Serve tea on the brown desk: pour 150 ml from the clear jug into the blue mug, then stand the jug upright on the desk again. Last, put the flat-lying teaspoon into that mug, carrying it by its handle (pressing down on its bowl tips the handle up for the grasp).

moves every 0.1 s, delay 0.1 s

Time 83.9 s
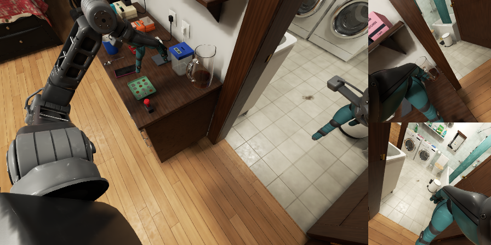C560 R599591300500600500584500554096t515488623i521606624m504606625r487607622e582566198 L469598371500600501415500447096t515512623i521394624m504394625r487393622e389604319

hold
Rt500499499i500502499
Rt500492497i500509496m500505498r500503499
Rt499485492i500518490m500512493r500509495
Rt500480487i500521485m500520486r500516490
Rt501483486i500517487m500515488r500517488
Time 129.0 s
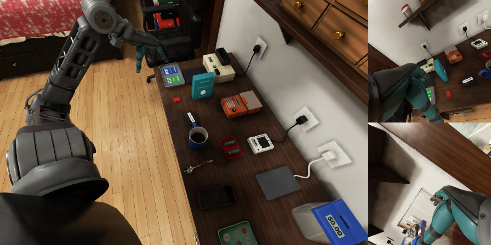C561 R627631204485498599599502515096t513489623i520607623m503601627r486603623e525636123 L470600372500600501414500448096t515512623i521394624m504394625r487393622e389606321

R501504500e497507511
R501504501
R500506501
R500498500i498484504m501487500r501492502
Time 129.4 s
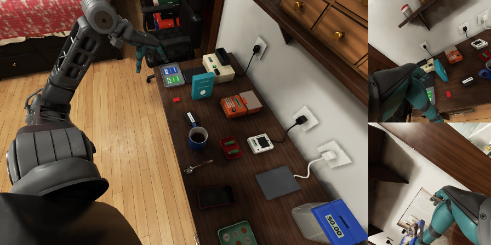C561 R627632204485498599599501515096t516489623i521607624m503601627r486603623e524639127 L470600372500600501414500448096t515512623i521394624m504394625r487393622e389606321

hold
hold
hold
hold
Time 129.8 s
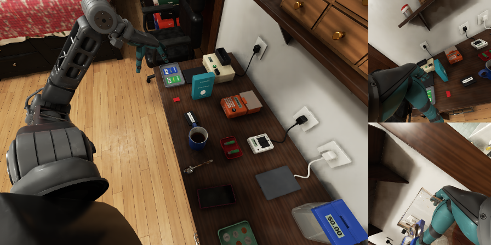C561 R627632204485498599599501515096t515489623i520607623m503601627r486603623e524638126 L470600372500600501414500448096t515512623i521394624m504394625r487393622e389606321

hold
R500500501t501514503i500492503m501493501r501496501
Rt501500500i500501500m500499500r500499500
Rt500498500i500503499m500502499r500502499
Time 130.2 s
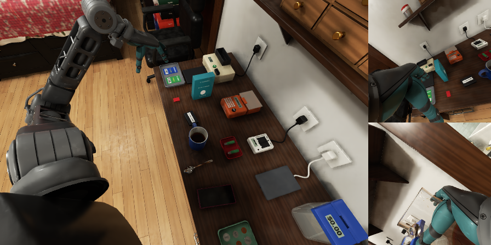C561 R627632204485498599599501515096t515488623i520607624m503601627r486603623e524638126 L470600372500600501414500448096t515512623i521394624m504394625r487393622e389606321

Rt500497499i500505497m500504498r500504498
Rt501493497i500510493m500511494r500511494
Rt502487492i501515488m501514491r501513492
Rt507488491i501510492m501513493r501508495
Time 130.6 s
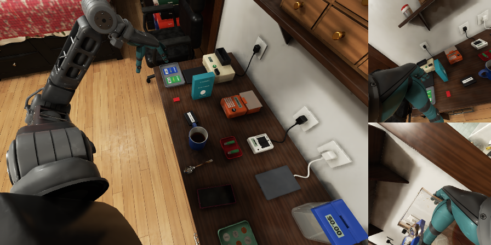C561 R627632204485498599599501515096t514479619i520614620m503609623r486611619e524638126 L470600372500600501414500448096t515512623i521394624m504394625r487393622e389606321

Rt502492492i501503498m501507496r501506496
Rt498496495i500497503
Rt496503502
Rt498505504i500498501
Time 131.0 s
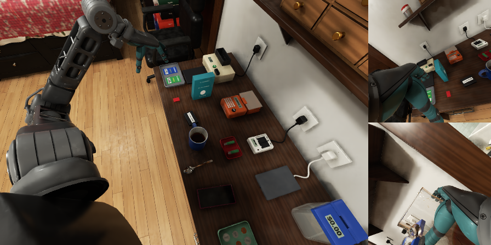C561 R627632204485498599599502515096t516469611i521620616m504618618r487619614e524638126 L470600372500600501414500448096t515512623i521394624m504394625r487393622e389606321

Rt500505504m500501500
hold
Rt500501501
hold
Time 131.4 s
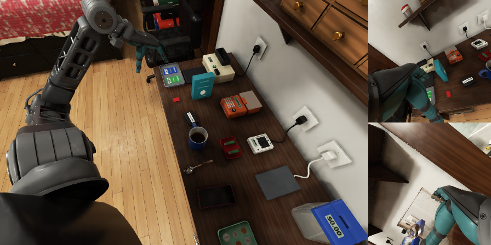C561 R627632204485498599599502515096t515475615i521618616m504619618r487619614e524638126 L470600372500600501414500448096t515512623i521394624m504394625r487393622e389606321

hold
hold
hold
hold
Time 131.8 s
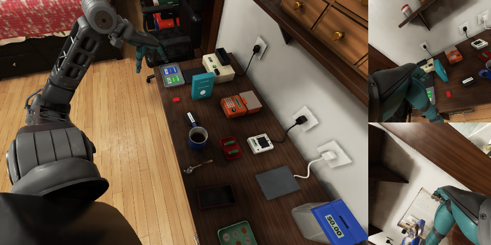C561 R627632204485498599599502515096t515475616i521618616m504619618r487619614e524638126 L470600372500600501414500448096t515512623i521394624m504394625r487393622e389606321

hold
hold
hold
R501500499
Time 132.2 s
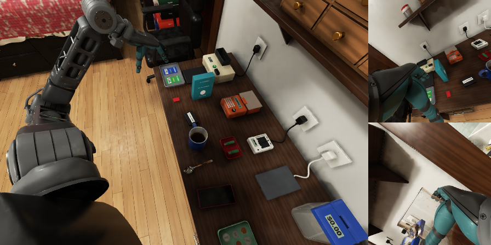C561 R627632204485498599599502515096t515475616i521618616m504619618r487619614e524638126 L470600372500600501414500448096t515512623i521394624m504394625r487393622e389606321

R501500498
R501500497
R500500496
R500500496
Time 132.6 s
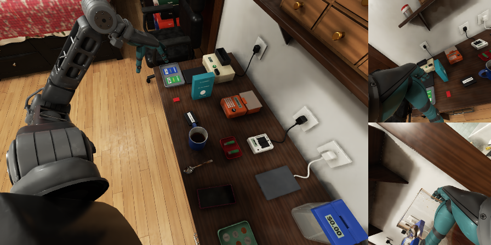C561 R627632203485498599599502515096t515475616i521618616m504619618r487619614e524638126 L470600372500600501414500448096t515512623i521394624m504394625r487393622e389606321

R500500497
R501500497
hold
hold
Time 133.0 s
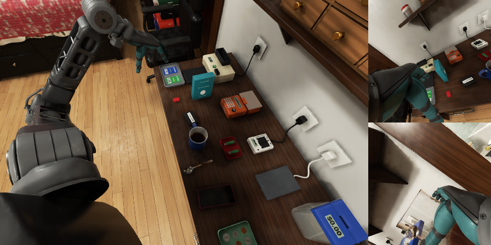C561 R627632202485498599599502515096t515475616i521618616m504619618r487619614e524638126 L470600372500600501414500448096t515512623i521394624m504394625r487393622e389606321

hold
R501500491
R503500479
R505500468
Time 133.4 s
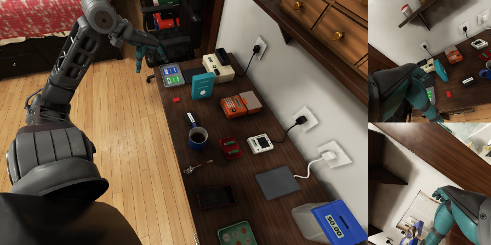C561 R628632200485498599599502515096t515475616i521618616m504619618r487619614e524638125 L470600372500600501414500448096t515512623i521394624m504394625r487393622e389606321

R505499464e498498497
R499495464500499500500
R491488467501497500500
R480478474500495500500 L500500500
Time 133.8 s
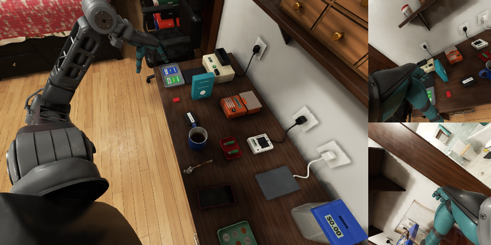C561 R628630185485498599599502515096t515475616i521618616m504619618r487619614e523637123 L470600372500600501414501448096t515512623i521394624m504394625r487393622e389606321

R471469482500494500500
R465465489500493500500
R462464492500493500500
R462463492500492500500
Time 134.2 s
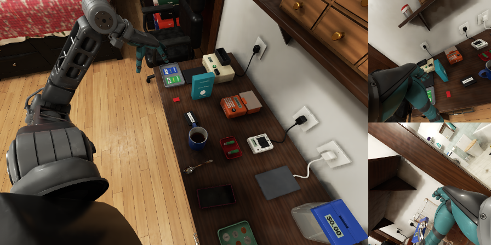C561 R615618178476499597597502524096t515475616i521618616m504619618r487619614e516633115 L470600372500600501414500448096t515512623i521394624m504394625r487393622e389606321

R462463491501492500500
R463463492501492500500
R464464493500493500500
R468468493500493500500
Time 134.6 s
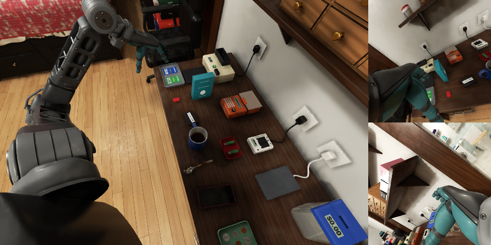C561 R599602175466498594594502534096t515475616i521618616m504619618r487619614e507629109 L471600372500600501414501448096t515512623i521394624m504394625r487393622e389606321

R473474494501494500500
R484484496
hold
hold
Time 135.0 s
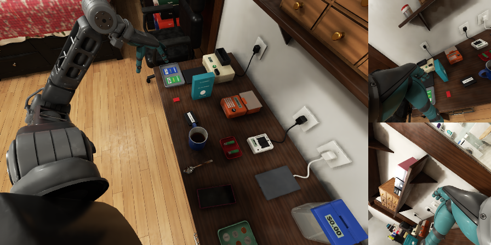C561 R589593173461498592592502539096t515475616i521618616m504619618r487619614e502627107 L470600372500600501414500448096t515512623i521394624m504394625r487393622e389606321

hold
hold
hold
Re500496498 L500498500
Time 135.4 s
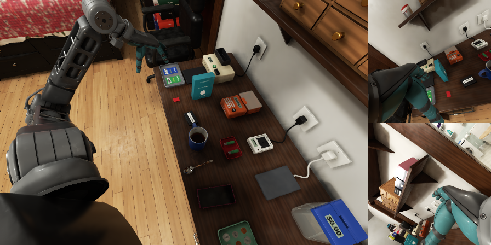C561 R590593173460498592592502540096t515475616i521618616m504619618r487619614e502627107 L471600372500600501414500448096t515512623i521394624m504394625r487393622e389606321

R500501500 L500495500
Re497492501 L500492500e500492500
Re496490503 L500489500e500488499
Re496487504 L500485500e500484499
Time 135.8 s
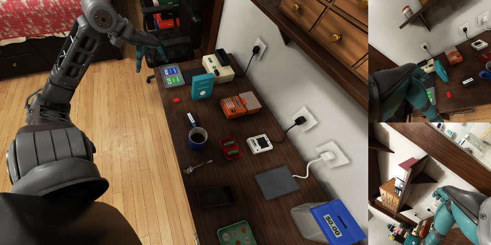C561 R590594173460498592592501540096t515475616i521618616m504619618r487619614e502626107 L471599372500600501414500448096t515512623i521394624m504394625r487393622e389606321

Re496487504 L500484500e500483500
Re496485505 L500481500e500481500
Re496484505 L500480500e500479500
Re496483505 L500479500e500479500
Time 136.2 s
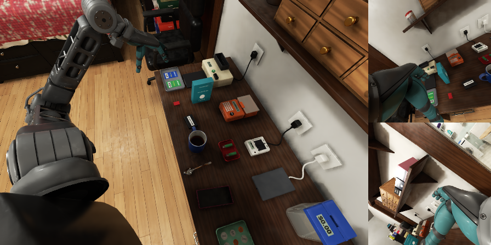C560 R594605177459498591591502541096t515475616i521618616m504619618r487619614e506631111 L472602374500600501415500447096t515512623i521394624m504394625r487393622e392609322

Re496483505 L500479500e500479500
Re497483505 L500478500e500479500
Re498483505 L500479500e500479500
Re498483505 L500481500e500480499
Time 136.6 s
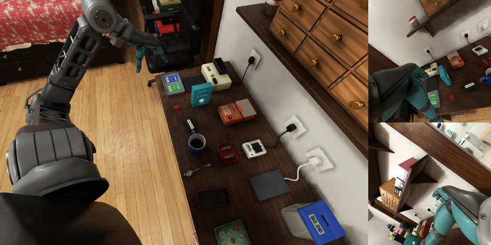C560 R593611176459498591591502541096t515475616i521618616m504619618r487619614e503630112 L470599373500600501415500447096t515512623i521394624m504394625r487393622e389606321

Re498485505 L500483500e500482499
R500499500e499488504 L500486500e500485500
Re500491502 L500489500e500488500
Re500493501 L500491500e500492500
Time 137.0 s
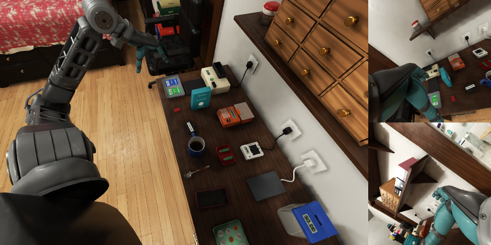C560 R591619172461498592592502540096t515475616i521618616m504619618r487619614e499632112 L472600371500600501414500449096t515512623i521394624m504394625r487393622e391607320

L500494500e500495500
hold
hold
hold
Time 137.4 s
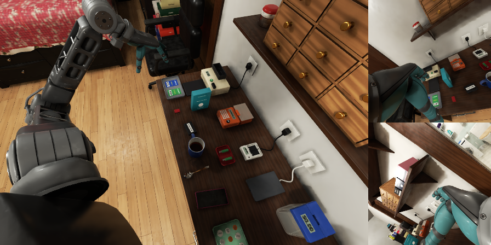C560 R587616172460498592592502540096t515475616i521618616m504619618r487619614e494627113 L468596371500600501414500448096t515512623i521394624m504394625r487393622e386602320

hold
B500501503
R499500500 B500502515
R499500501 B501505533
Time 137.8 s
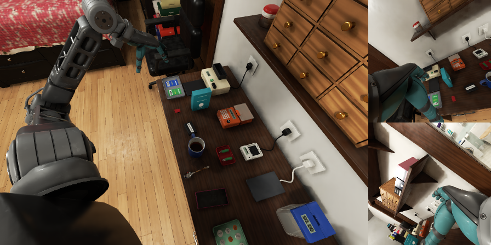C560 R587616173460498592592502540096t515475616i521618616m504619618r487619614e494627113 L467596371500600501415500448096t515512623i521394624m504394625r487393622e386602320

B502508549
B503509559
B504509561
B504508556
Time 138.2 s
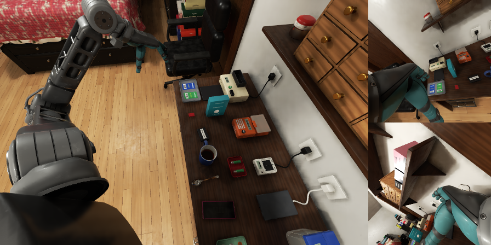C560 R591621179457498590590502543096t515475616i521618616m504619618r487619614e499632114 L463600373500600501417501445096t515512623i521394624m504394625r487393622e387606320

B503506542
B501503523
hold
hold
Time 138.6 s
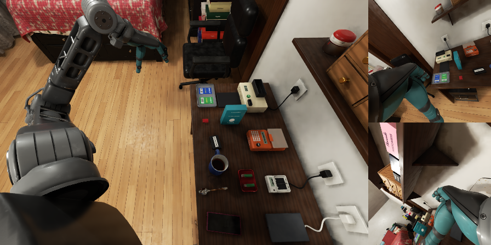C561 R592622171459498591591502541096t515475616i521618616m504619618r487619614e500633110 L470601369500600501415501447096t515512623i521394624m504394625r487393622e390607317

hold
hold
hold
hold
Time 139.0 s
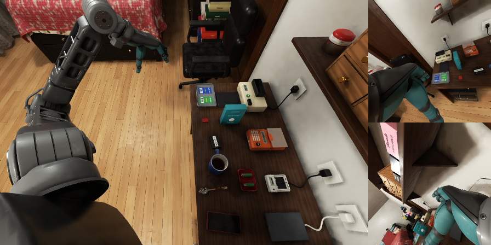C561 R592622171459498591591502541096t515475616i521618616m504619618r487619614e500633110 L470601369500600501415500447096t515512623i521394624m504394625r487393622e390607317

hold
Ri500499501m500498500
Rt500503502i498496503m500478502r500490504
Rt503507505i496492506m501444490r500453501
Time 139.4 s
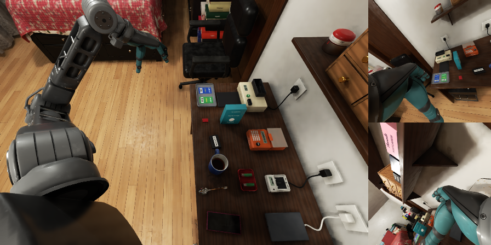C561 R592622171459498591591502541096t515475616i521618617m504618618r487619614e500633110 L470601369500600501415500447096t515512623i521394624m504394625r487393622e390607317

Rt501511506i495489506m502432467r502426475
Rt503510505i497490504m502450461r503436456
Rt499507503i498493503m502480469r503468453
Ri499500500m501494485
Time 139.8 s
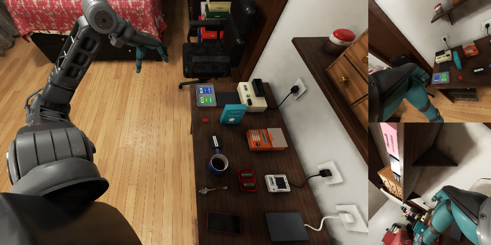C561 R592622171459498591591502541074t517486622i516604624m506547585r489543584e500633110 L470601369500600501415500447096t515512623i521394624m504394625r487393622e390607317

Rm500498493
Rr500500497
Rm500500498 Lt507496501i500497499m500499500
Rr500500499 Lt537474501i501491496m500491499r500496499
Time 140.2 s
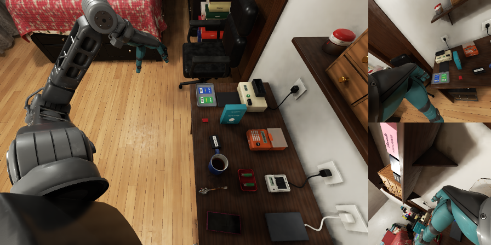C561 R592622171459498591591502541072t516488623i515605624m506544575r490540567e500633110 L470601369500600501415500447096t515512623i521394624m504394625r487393622e390607317

Lt558443487i503475486m500478495r499487495
Lt551418467i505470479m500461483r497472485
Lt511411453i505470475m500464479r495469480
Lt486437463i503484485
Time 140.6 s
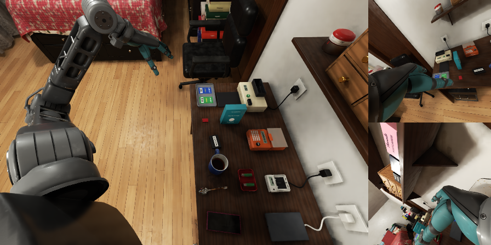C561 R592622171459498591591502541072t516488623i515605624m506544574r490540566e500633110 L470601369500600501415500447066t579446605i525369610m504362616r486373613e390607317

Lt480467480i501495494m501491491r498491492
Lt490490494i499501501m500499499
Lt496505505i493524518m500526518r500509508
Lt492521512i491557526m499573519r503552520
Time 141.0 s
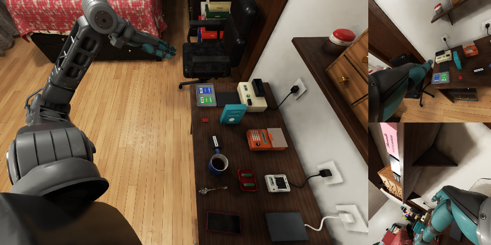C561 R592622171459498591591502541072t516488623i515605624m506544574r490540566e500633110 L470601369500600501415500447029t560399576i526363604m504349604r483358601e390607317

Lt482535511i493578519m501600485r506592498
Lt470544501i497561506m502578455r507588459
Lt472537493m502537456r504550450
Lt481523494m501508480r502512467
